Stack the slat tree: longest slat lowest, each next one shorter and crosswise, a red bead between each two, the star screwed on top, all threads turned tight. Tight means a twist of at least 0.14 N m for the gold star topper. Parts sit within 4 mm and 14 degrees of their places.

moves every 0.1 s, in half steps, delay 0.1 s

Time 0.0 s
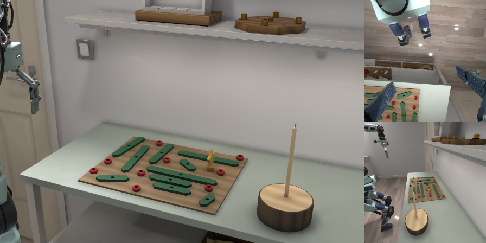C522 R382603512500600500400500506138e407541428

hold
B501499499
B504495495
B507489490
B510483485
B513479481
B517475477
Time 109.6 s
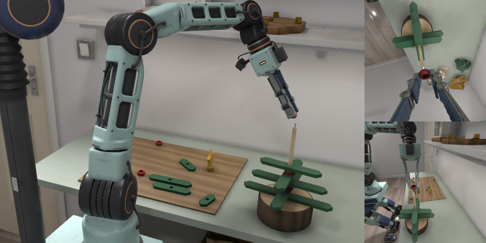C522 R575602518548585480538500592025e470545481

R506512494
hold
hold
hold
hold
R500504500
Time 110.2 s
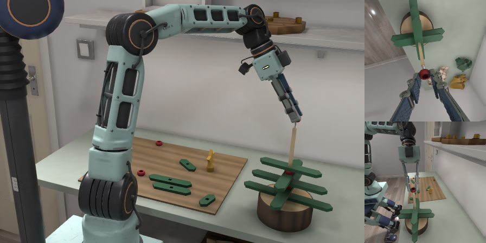C522 R575603517549585480538500592025e470544480

R501508499
R503512500
R500512500
R500512500
R500510500
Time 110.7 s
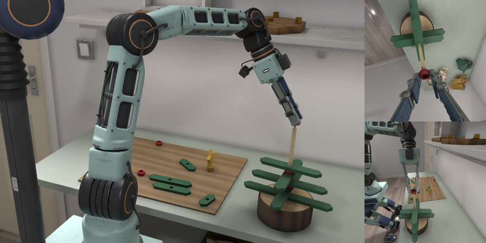C522 R576606517549585480538500592025e470545481

R500512500
R500512500
R500512500
R500510500
R500510500
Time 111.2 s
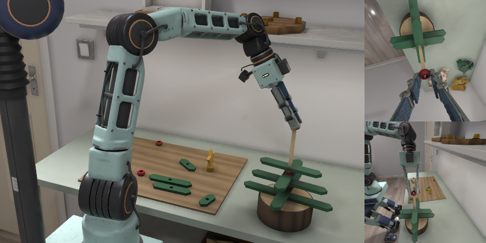C522 R576609517549585480538500592025e470545481

hold
hold
hold
R500510500
R500524500
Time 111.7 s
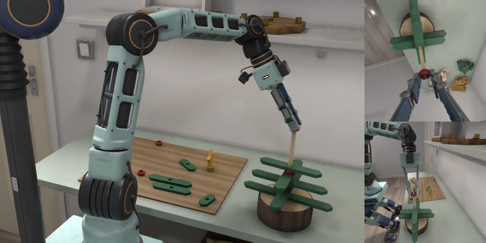C522 R576610517549585480538500592025e470545481

R500546500e497504514
R500562500
R500574500
R500580500
R500574503
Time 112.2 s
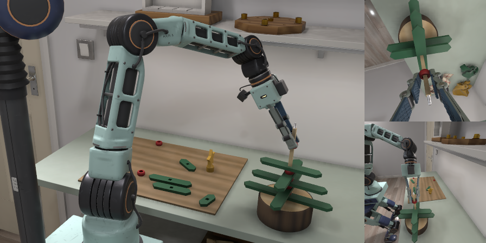C522 R576628517549585480538500592025e470546486

R500564500
R500542500
R500524500
R499508501
R500504500
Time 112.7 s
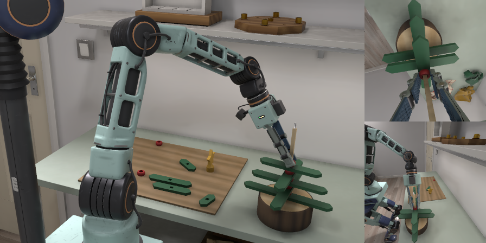C522 R576638517549585480538500592025e471548489

hold
hold
R500500500500500500519
hold
hold
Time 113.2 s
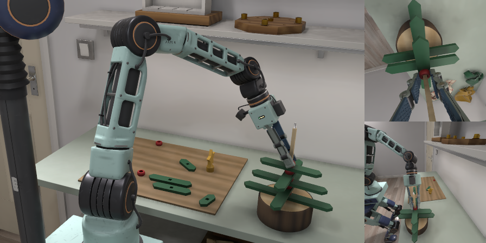C522 R576638517549585480538500592034e471548489

hold
hold
R491494506
R479486510
R453480521500500503500
